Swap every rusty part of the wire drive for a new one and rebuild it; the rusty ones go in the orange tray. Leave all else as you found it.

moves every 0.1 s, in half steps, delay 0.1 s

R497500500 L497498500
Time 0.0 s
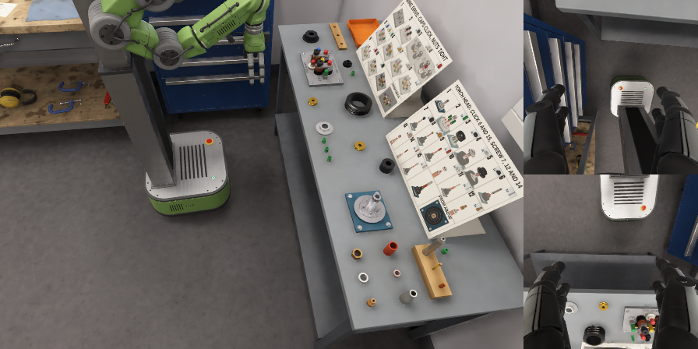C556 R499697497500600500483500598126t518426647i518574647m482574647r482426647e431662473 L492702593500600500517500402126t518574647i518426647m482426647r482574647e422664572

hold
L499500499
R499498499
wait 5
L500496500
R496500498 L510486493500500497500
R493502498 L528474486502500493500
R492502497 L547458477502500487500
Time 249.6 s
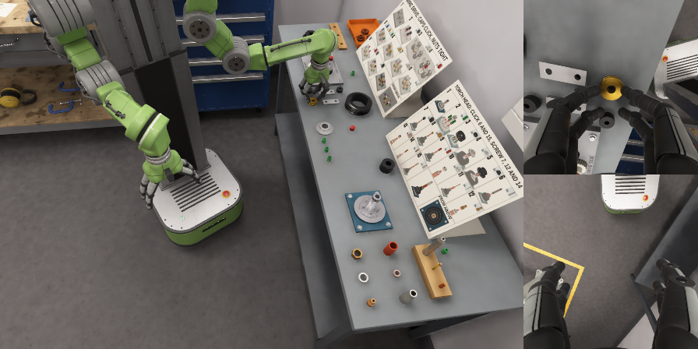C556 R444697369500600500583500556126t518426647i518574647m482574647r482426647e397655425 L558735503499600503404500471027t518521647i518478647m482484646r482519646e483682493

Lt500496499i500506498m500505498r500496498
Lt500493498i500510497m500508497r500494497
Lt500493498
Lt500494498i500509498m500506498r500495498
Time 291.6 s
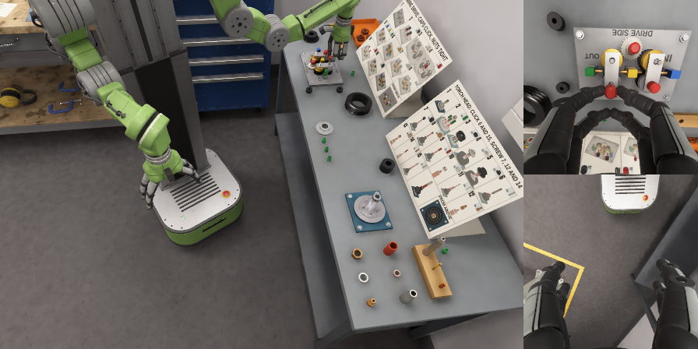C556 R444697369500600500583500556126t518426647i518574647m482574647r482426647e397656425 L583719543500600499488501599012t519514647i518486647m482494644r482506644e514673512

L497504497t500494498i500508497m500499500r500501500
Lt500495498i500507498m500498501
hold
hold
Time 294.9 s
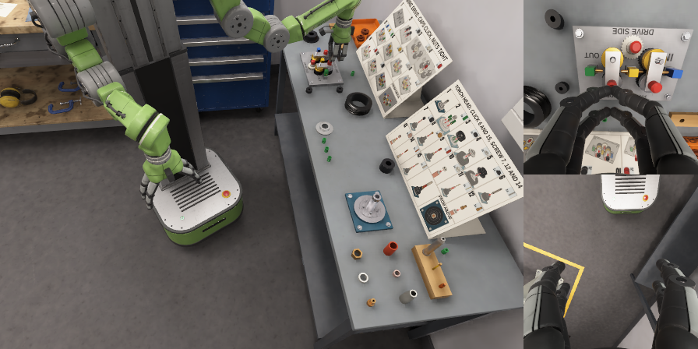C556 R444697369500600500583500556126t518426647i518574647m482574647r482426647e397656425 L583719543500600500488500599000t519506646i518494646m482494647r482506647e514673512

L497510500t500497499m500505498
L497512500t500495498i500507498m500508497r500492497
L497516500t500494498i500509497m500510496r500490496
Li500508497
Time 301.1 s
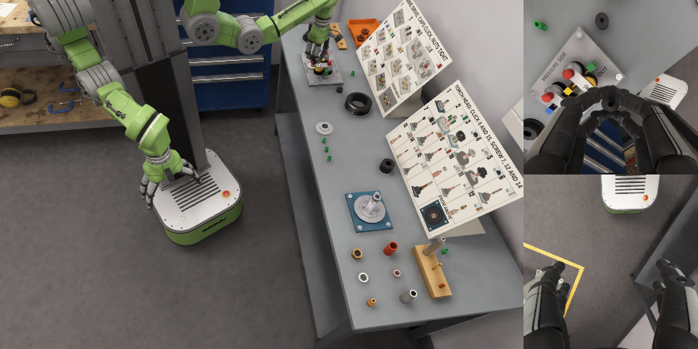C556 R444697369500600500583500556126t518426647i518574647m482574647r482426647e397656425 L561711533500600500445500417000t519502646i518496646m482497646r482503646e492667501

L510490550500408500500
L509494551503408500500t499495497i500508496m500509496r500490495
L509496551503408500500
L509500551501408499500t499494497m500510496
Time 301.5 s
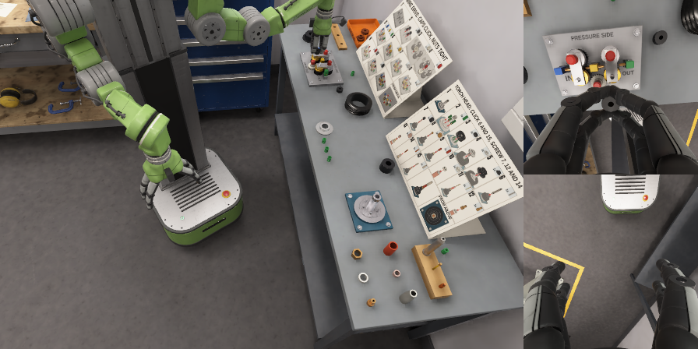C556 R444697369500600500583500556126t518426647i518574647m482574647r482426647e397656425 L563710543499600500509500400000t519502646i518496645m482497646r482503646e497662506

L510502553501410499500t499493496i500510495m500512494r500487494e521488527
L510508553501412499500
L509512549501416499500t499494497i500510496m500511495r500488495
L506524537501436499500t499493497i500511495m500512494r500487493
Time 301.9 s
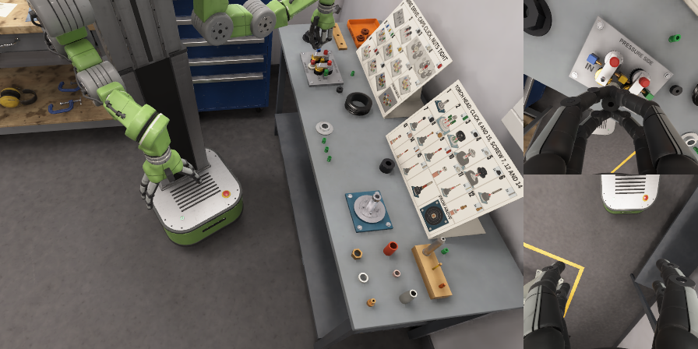C556 R444697369500600500583500556126t518426647i518574647m482574647r482426647e397656425 L566712556500600500574500432000t519502645i518496645m482497646r482503646e502658513

L503534524501458499500
L499532511501478499500t499495498i500507497m500509496r500490495
L497522503m500509496
L497512500
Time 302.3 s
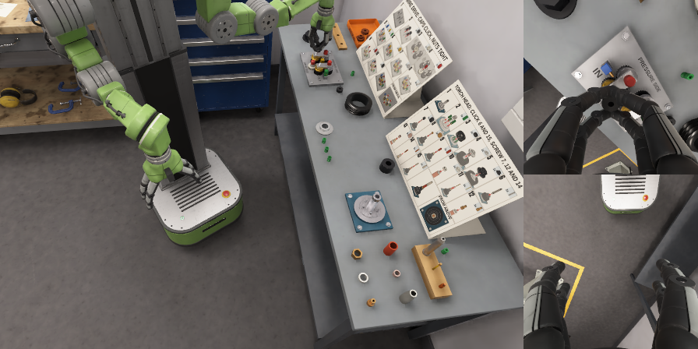C556 R444697369500600500583500556126t518426647i518574647m482574647r482426647e397656425 L567718559500600500586500449000t519502646i518496646m482498646r482504646e504659515

Lt499498499i500503499m500504498r500495498
hold
hold
L497498500500498500500
L497500500500492500500
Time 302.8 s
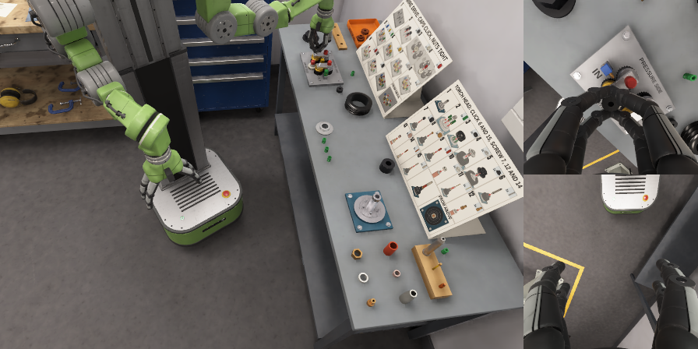C556 R444697369500600500583500556126t518426647i518574647m482574647r482426647e397656425 L567719559500600500586500448000t519502646i518496646m482497646r482504647e503660515

L497504500500488500500
L497506500500488500500
L497506500
L497506500
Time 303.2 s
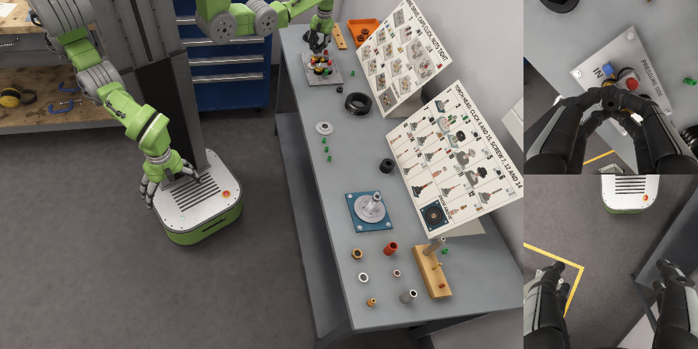C556 R444697369500600500583500556126t518426647i518574647m482574647r482426647e397656425 L566720559500600500589500455000t519502646i518496646m482497646r482504646e503660515

L497508500
L497510500
L497506500
hold
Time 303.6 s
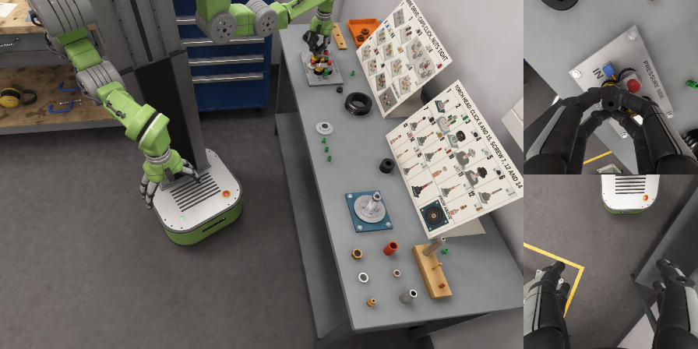C556 R444697369500600500583500556126t518426647i518574647m482574647r482426647e397656425 L566722559500600500589500455000t519502646i518496646m482497646r482503646e503660515

Lt499497498i500505497m500506497r500493497
Li500506497m500507497
Lt499496498i500507497m500508496r500491496
L497502500500526500500t499491495i500513493m500515492r500484491
L499502499500572500500t499490495i500515492m500516491r500483491
Re500498500 L499502499500606500500e500522500
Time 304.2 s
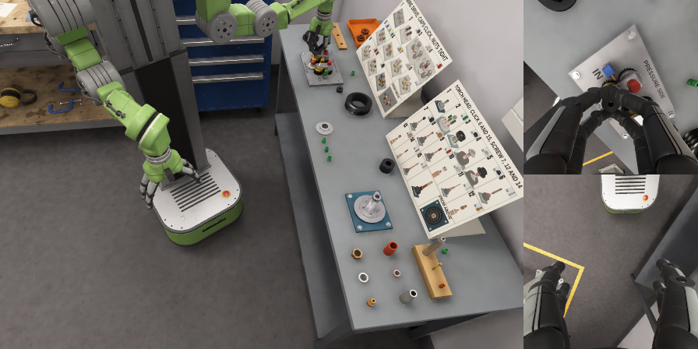C556 R444697369500600500583500556126t518426647i518574647m482574647r482426647e397656425 L566722559500600500586500449000t519502645i518496646m482498646r482504646e503661515

L499502499500618500500t499489494i500518490m500518490r500480489
L497502500500620500500t499491495i500517491m500517491r500481490
L497502500500622500500
L497500500499620499500t499489495i500518491m500518491r500478489
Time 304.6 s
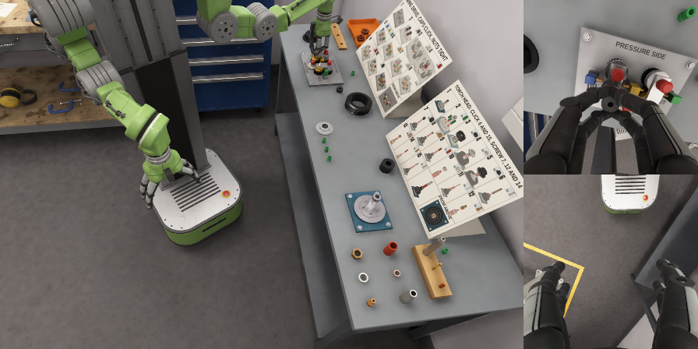C556 R444697369500600500583500556126t518426647i518574647m482574647r482426647e397656425 L566722559500600500523500403000t519501645i518495646m482498645r482505647e503664515

L497500497500620500500
L497502497500620500500
Re500498500 L497502500500620500500i500519490r500478488e501520501
L497502500500620500500m500518490
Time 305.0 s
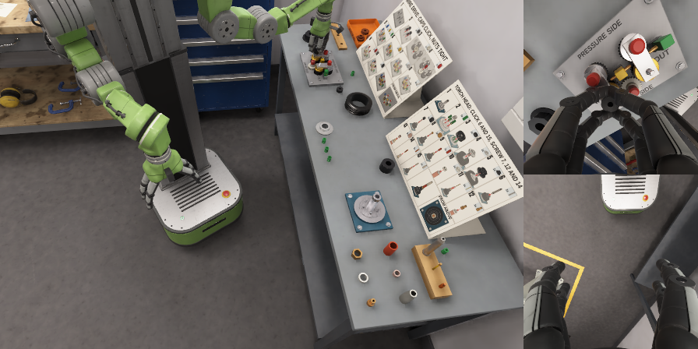C556 R444697369500600500583500556126t518426647i518574647m482574647r482426647e397656425 L566722559500600500439500421000t519500645i518493646m482498645r482505648e503667515

L497502500500620500500r500477487
L499502499500620500500
L499500499500620500500
L499500499500620500500
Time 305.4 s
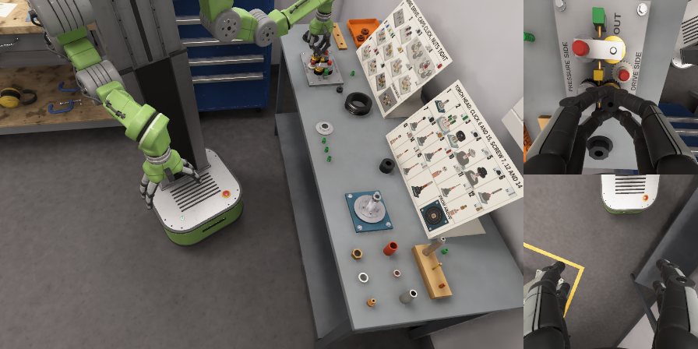C556 R444697369500600500583500556126t518426647i518574647m482574647r482426647e397656425 L566722559500600500400500496000t519500645i518493646m482499645r482506648e504670515

L497500500500620500500
Re501500499 L496500498500620500500e503518503
L497500500500620500500
L497500500500620500500
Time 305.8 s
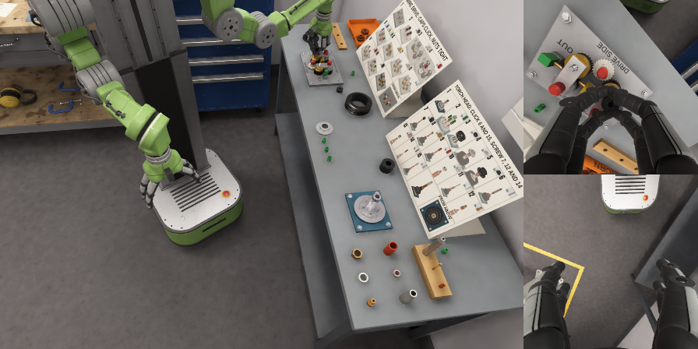C556 R444697369500600500583500556126t518426647i518574647m482574647r482426647e397656425 L566722559501600500442500581000t519500645i518493646m482499645r482506648e504673516

L496500498501618501500
L497500500501620501500
L497500500500620500500
L497500500500620500500
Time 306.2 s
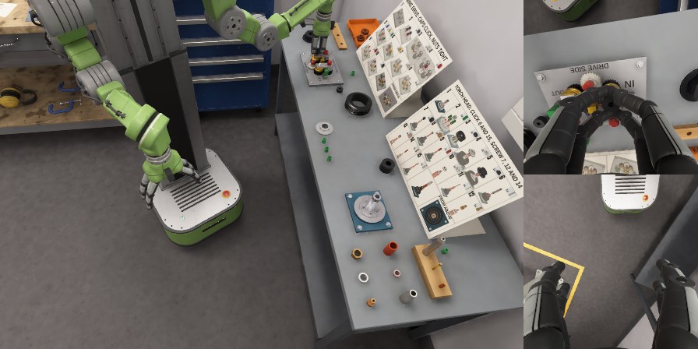C556 R444697369500600500583500556126t518426647i518574647m482574647r482426647e397656425 L566722559500600500525500597000t519500645i518493646m482500645r482507648e505675516

L497500500500620500500
L497500500500620500500t500492495i500518491m500513493r500478488
L499500499500620500500t500501498i500508495m500503497r500489493
L499500499500592500500t499510501i500497499m500490501r500502497
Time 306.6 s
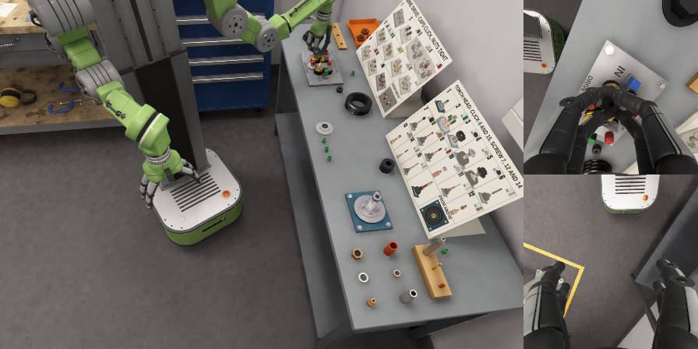C556 R444697369500600500583500556126t518426647i518574647m482574647r482426647e397656425 L566722559500600500585500552000t519500645i518493646m482500645r482508649e505676516

L499500499499548499500t499513501i500492500m500486502r500507498
L499496499500488497500t499514503i500490502m500486503
L497492500501428499500t499511502i500491502m500489503r500507501
L497490500500392500500i500497501m500496501r500503501
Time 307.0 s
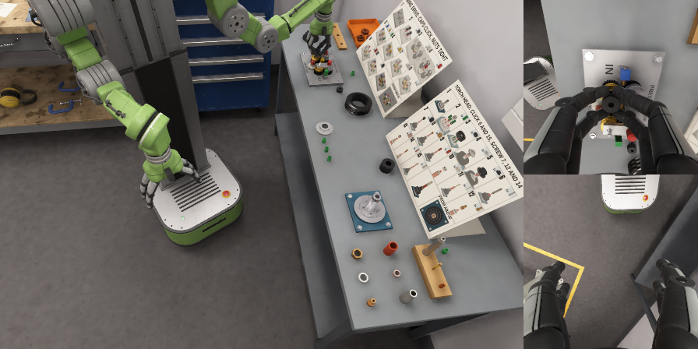C556 R444697369500600500583500556126t518426647i518574647m482574647r482426647e397656425 L566723559500600500598500519008t518512646i518488646m482489646r482512646e505677516

L499492501500382500500t501500500e501492501
L499494501500380500500t500497500i500501500m500501500e501496501
L499494501500380500500r500499500
L499496501500380500500
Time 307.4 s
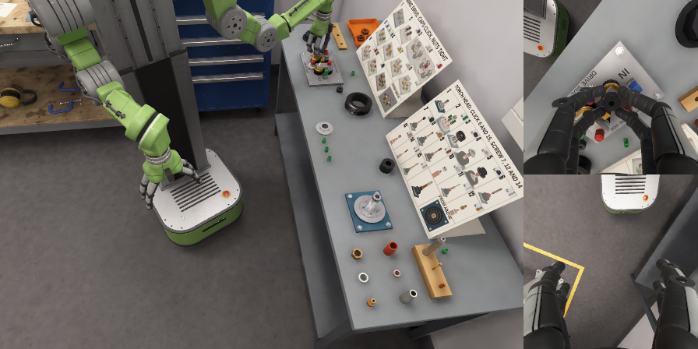C556 R444697369500600500583500556126t518426647i518574647m482574647r482426647e397656425 L566721559500600500553500585015t519516647i518485647m482485647r482515647e504675516

L497498500500380500500
L497498500500382500500
L499498499499380499500
L497498500499380499500
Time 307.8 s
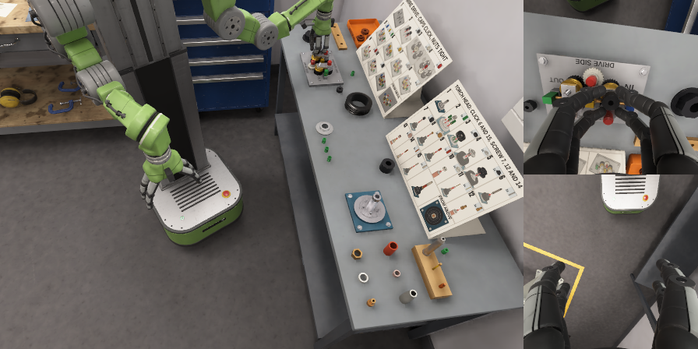C556 R444697369500600500583500556126t518426647i518574647m482574647r482426647e397656425 L566721559500600500469500595012t518514647i518486647m482486647r482514647e504673515

L499498501500380500500
L497498500500380500500e500492500
L497498500500382500500
L497500500500382500500
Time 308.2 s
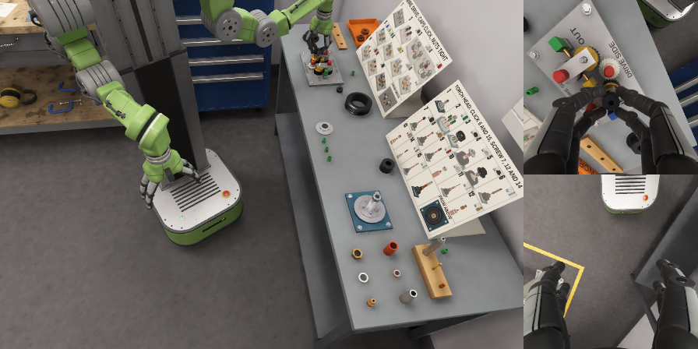C556 R444697369500600500583500556126t518426647i518574647m482574647r482426647e397656425 L566721559500600500407500536012t518514647i518486647m482486647r482514647e504670515

L497498500500382500500
L497498500499380499500
L497498500499380499500
L499498501500382500500e500492500
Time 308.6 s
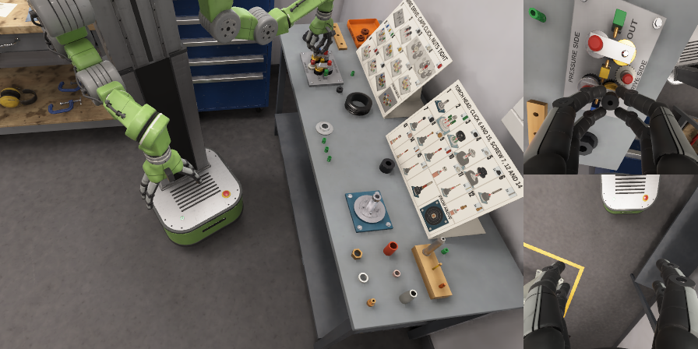C556 R444697369500600500583500556126t518426647i518574647m482574647r482426647e397656425 L566721559500600500412500452012t518514647i518486647m482486647r482514647e503667515

L499498501500382500500
L497500500500380500500
L497500500500380500500
L499502499500380500500
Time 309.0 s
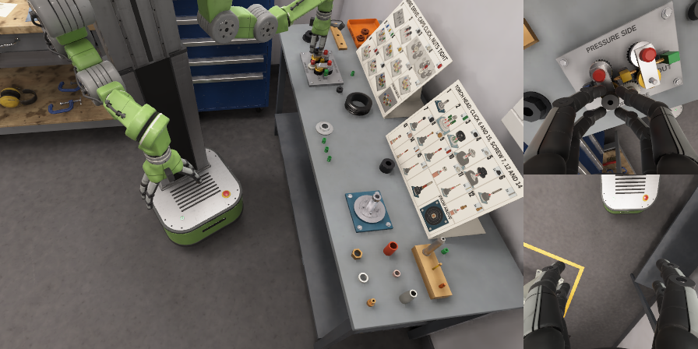C556 R444697369500600500583500556126t518426647i518574647m482574647r482426647e397656425 L566721559500600500481500402012t518514647i518486647m482486647r482514647e503665515

L497502500500380500500
L497502500500382500500t500494500i500505500m500506500r500495500e499490499
L497500500500382500500
L499498501500406500500t500494500i500506500m500506500r500494500
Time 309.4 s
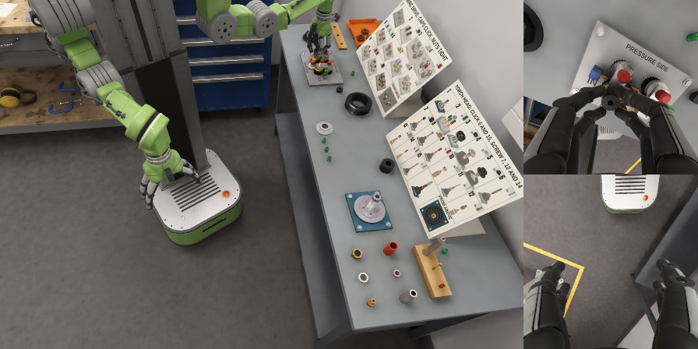C556 R444697369500600500583500556126t518426647i518574647m482574647r482426647e397656425 L566722559500600500563500423011t518513647i518486647m482487647r482513647e503661515

L497498500500454500500t500499500i500506500m500506500r500494500
L497498500500488500500i500506500r500495500
Lt500495498i500505498m500505498r500496498
Lt500490496i500510495m500510495r500490495
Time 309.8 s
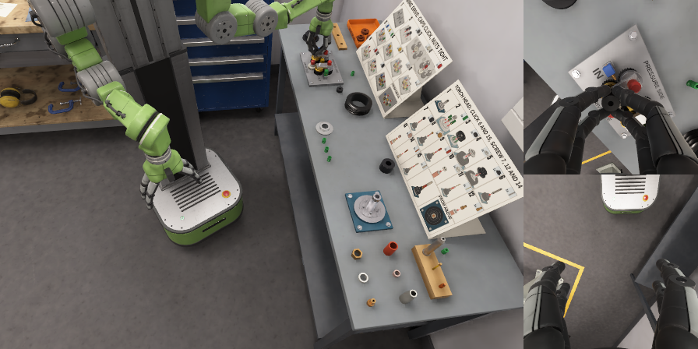C556 R444697369500600500583500556126t518426647i518574647m482574647r482426647e397656425 L566722559500600500590500456001t518510648i518493647m482493648r482507648e503660515

L499498499500526500500m500510495
L499498499501572499500
L497498500501608499500t500493497i500509496m500511495r500489495e500520500
L496498498500620500500t500493497i500511495m500513494r500487494
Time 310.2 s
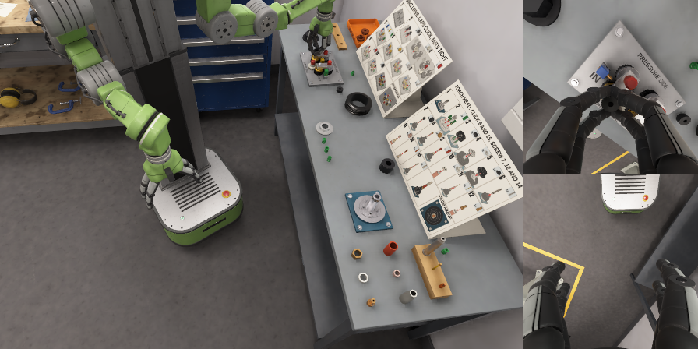C556 R444697369500600500583500556126t518426647i518574647m482574647r482426647e397656425 L566722559500600500570500429000t518504645i518495646m482495647r482506646e503661515

L497496500500620500500t500492496i500513493m500515492r500485492
L497498500500620500500t500491495i500515492m500517491r500483491
L496498498500620500500t500490495i500517491m500518490r500481490
L497496500500618500500i500518491m500516491
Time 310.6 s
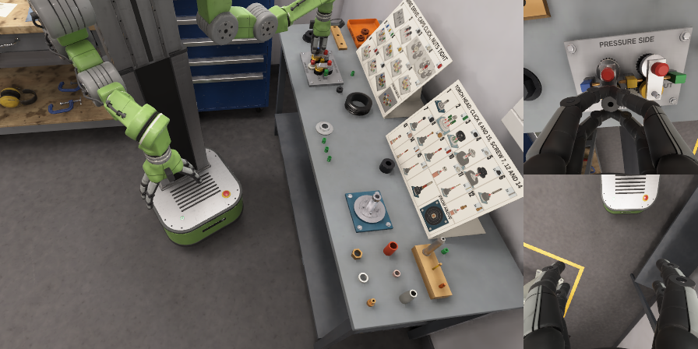C556 R444697369500600500583500556126t518426647i518574647m482574647r482426647e397657425 L566722559500600500489500401000t519502645i518495646m482498645r482504645e503664515

Re500498500 L497496500500620500500e503520503
L497498500500620500500t499490495
L499498499500620500500i500519490
L499498499500620500500m500517491r500482490
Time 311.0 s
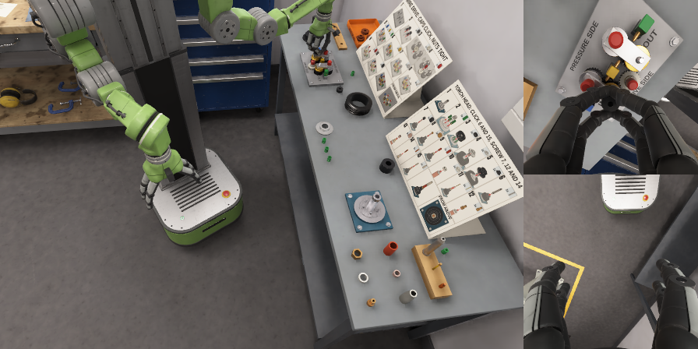C556 R444697369500600500583500556126t518426647i518574647m482574647r482426647e397656425 L566722559500600500417500445000t519502645i518494646m482498645r482504646e503668515

L499498499500620500500
L497498500500618500500
L497498500500618500500
L496498498500620500500
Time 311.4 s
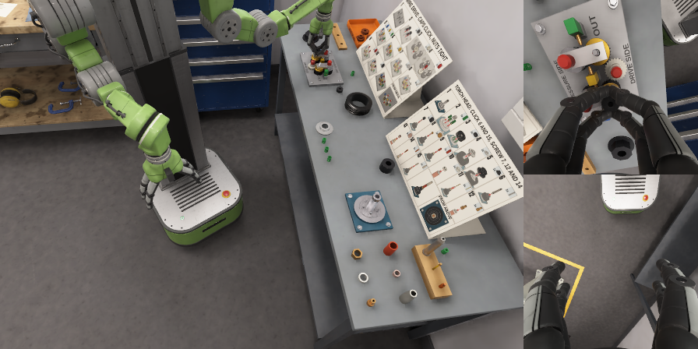C556 R444697369500600500583500556126t518426647i518574647m482574647r482426647e397656425 L566722559500600500404500528000t519502645i518495646m482498645r482505646e504670515

L497498497500620500500
L496498498500620500500t500489494
L496498498500620500500
L497498500500620500500
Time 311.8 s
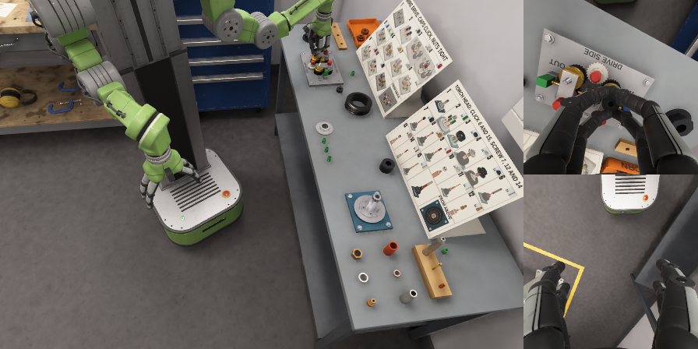C556 R444697369500600500583500556126t518426647i518574647m482574647r482426647e397656425 L566722559500600500460500592000t519502645i518495646m482499645r482505646e504672515

L496498498500620500500
L497498500501620499500
Re500498500 L497498500501620499500e503518500
L497498500500618500500
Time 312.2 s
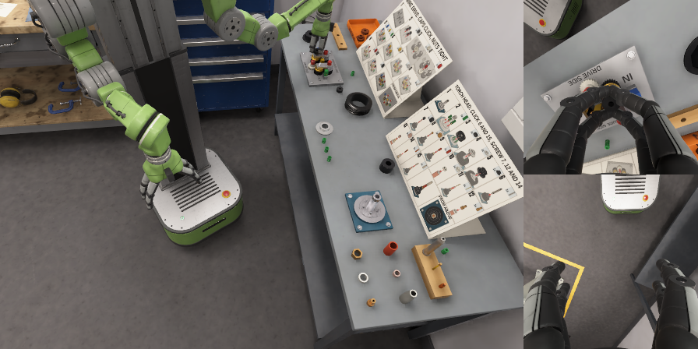C556 R444697369500600500583500556126t518426647i518574647m482574647r482426647e397656425 L566722559500600500546500589000t519502645i518494646m482499645r482506646e504674516

L497498500500618500500t499491495i500517491m500513492r500482491
L497498500500620500500t499500498i500507495m500503497r500492495
L497498500501594499500t499509501i500496499m500491501r500504499
L499498499501548499500t499512502i500491501m500488502r500508500
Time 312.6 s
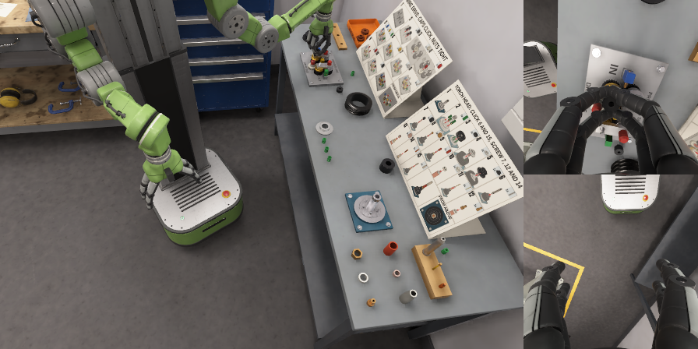C556 R444697369500600500583500556126t518426647i518574647m482574647r482426647e397656425 L566723559500600500597500524000t519503644i518495645m482498644r482506646e505677516

L499494499500486500500t499512503i500489502m500487503r500509502
L497494500500428500500t500509502i500491502m500489502r500507502
L497494500500394500500t500503501i500496501m500496501r500503501
L497494500500382500500t500499500i500500501r500501500
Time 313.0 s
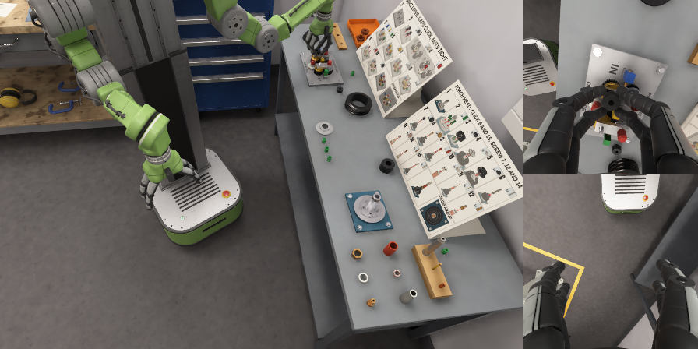C556 R444697369500600500583500556126t518426647i518574647m482574647r482426647e397656425 L566722559500600500589500545015t518516647i518485647m482485647r482514647e505676516

L497496500500380500500i500501500m500501500
L499498501500380500500r500499500
L499498501500380500500m500501500e499494499
L499498501500380500500
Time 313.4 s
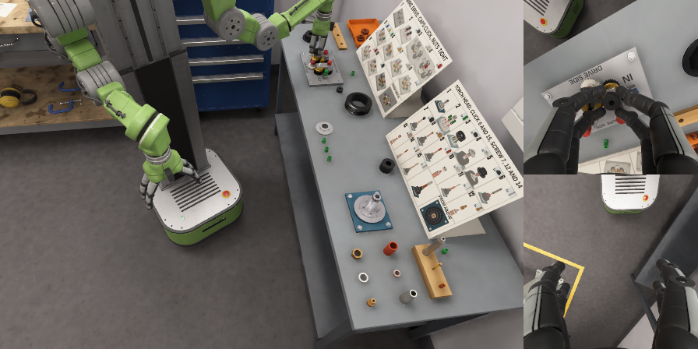C556 R444697369500600500583500556126t518426647i518574647m482574647r482426647e397656425 L566721559500600500523500597013t518514647i518485647m482485647r482514647e504674516

L497498500499380499500
L497498500499380499500
L497498500500382500500
L497500500500382500500e499490499
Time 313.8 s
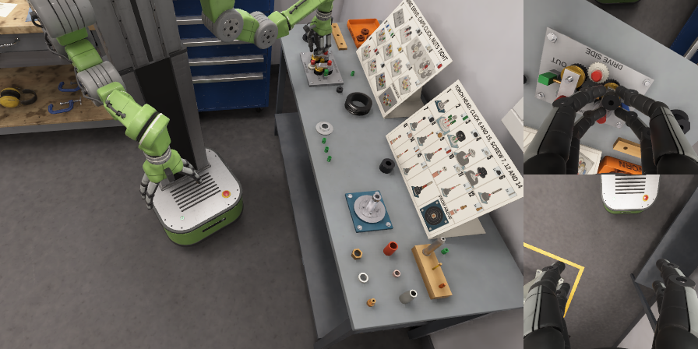C556 R444697369500600500583500556126t518426647i518574647m482574647r482426647e397656425 L566721559500600500439500580013t518514647i518486647m482486647r482514647e504672515

L500498500500380500500
L497498500500380500500
L497498500500382500500e500490500
L497498500500380500500
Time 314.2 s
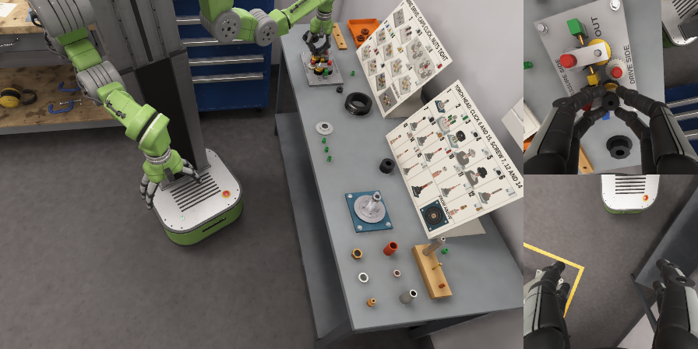C556 R444697369500600500583500556126t518426647i518574647m482574647r482426647e397656425 L566721559500600500400500504013t518514647i518486647m482486647r482514647e504669515

L499498501500380500500
L497500500500380500500
L497498500499382499500
L497496500501382499500e499490499
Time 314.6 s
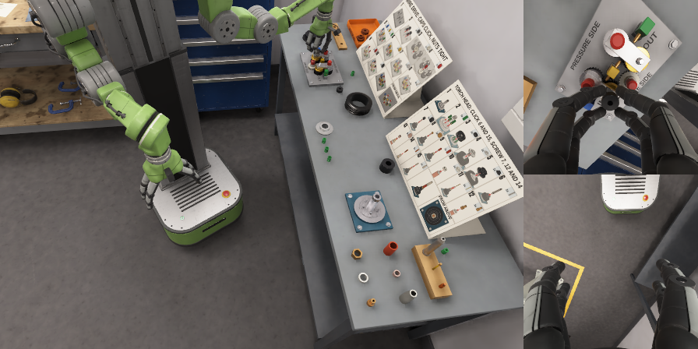C556 R444697369500600500583500556126t518426647i518574647m482574647r482426647e397656425 L566722559500600500441500419013t518514647i518486647m482486647r482514647e503665515

L497498500500380500500
L499500499500380500500
L499502501500380500500
L497504500500382500500e499490499
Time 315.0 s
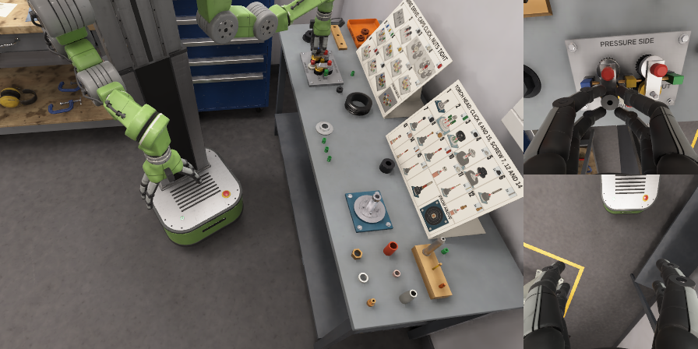C556 R444697369500600500583500556126t518426647i518574647m482574647r482426647e397656425 L566722559500600500514500401013t518514647i518486647m482486647r482514647e503663515

L497502500500382500500t500494500i500506500m500506500r500495500
L497500500500380500500
L499498501501406499500t500494500m500506500r500494500
L497498500501452499500t500499500i500506500m500506500r500494500
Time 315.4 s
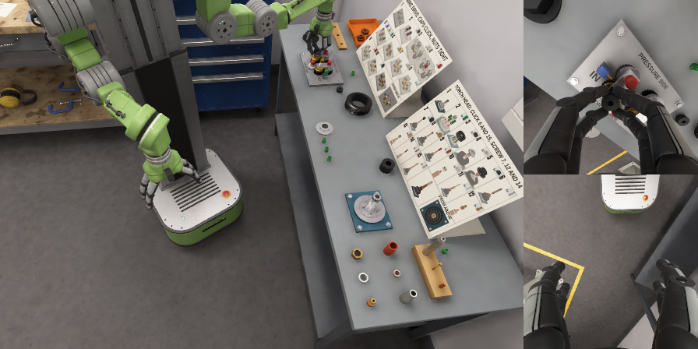C556 R444697369500600500583500556126t518426647i518574647m482574647r482426647e397656425 L566722559500600500584500446004t518510647i518490647m482490647r482510647e503660515

L497498500500488500500t500497499i500502499m500503499r500498499
Lt500492497i500509496m500509496r500491496
Lt500489496i500512494m500512494r500488494
L497498500500526500500t500492497i500510496m500509496r500491496e500508500
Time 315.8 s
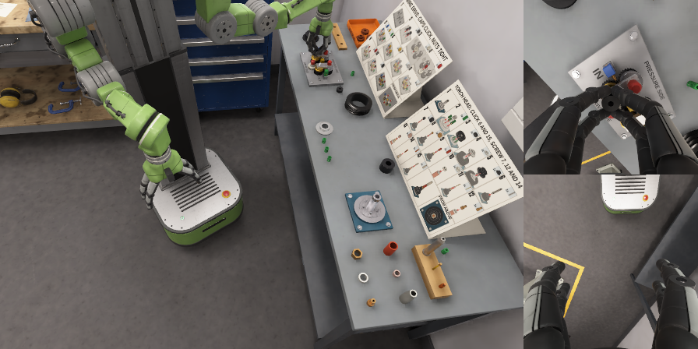C556 R444697369500600500583500556126t518426647i518574647m482574647r482426647e397656425 L566722559500600500590500456000t519506647i518493646m482494646r482506646e503659515

L497498500500572500500t500492496i500511495m500511495r500490495
L497498500500608500500t500492496i500512495m500511495r500489495
L499496499500620500500t500491496i500513494m500512494r500487494
Re500498500 L499496499500620500500t499491496i500515493m500513493r500485493e500520500
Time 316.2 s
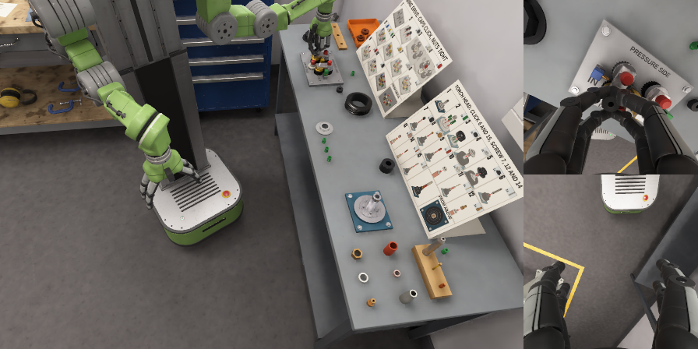C556 R444697369500600500583500556126t518426647i518574647m482574647r482426647e397656425 L566723559500600500542500409000t519502645i518496646m482497645r482504645e503662515

L497496500499618499500t499490495i500517492m500515492r500484492
L497498500499620499500t499489494i500519490m500517491r500482490
L497498500500620500500
L497498500501618499500
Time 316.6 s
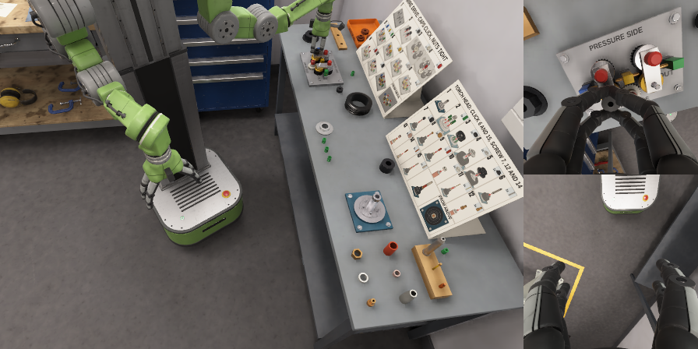C556 R444697369500600500583500556126t518426647i518574647m482574647r482426647e397656425 L566723559500600500468500405000t519501645i518495646m482497645r482504646e503665515

L497498500500620500500
L499498499500620500500
L499498499500620500500
Re500498500 L497498500500620500500e501518501
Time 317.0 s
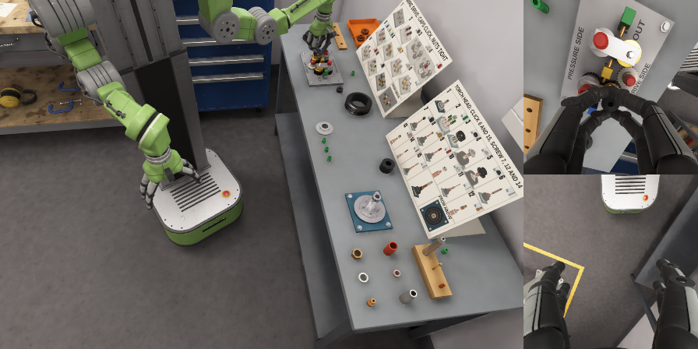C556 R444697369500600500583500556126t518426647i518574647m482574647r482426647e397656425 L566723559500600500407500464000t519501645i518495646m482498645r482504645e503668515

L499498499500620500500
L499498499500618500500
L496498498500618500500
L496498498500620500500
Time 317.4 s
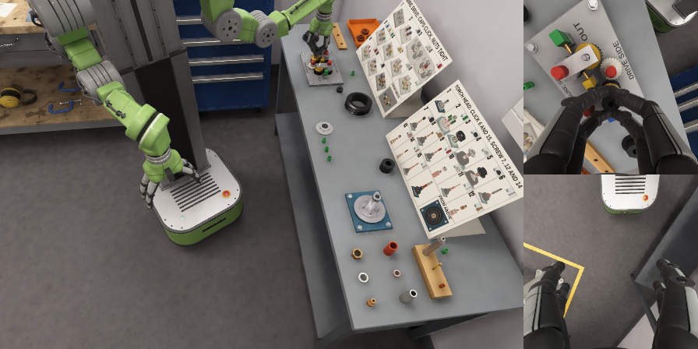C556 R444697369500600500583500556126t518426647i518574647m482574647r482426647e397656425 L566723559500600500418500558000t519502645i518495646m482498645r482504646e504671515

L497498500500620500500
L496498498500620500500
L496498498500620500500
L497498500500620500500
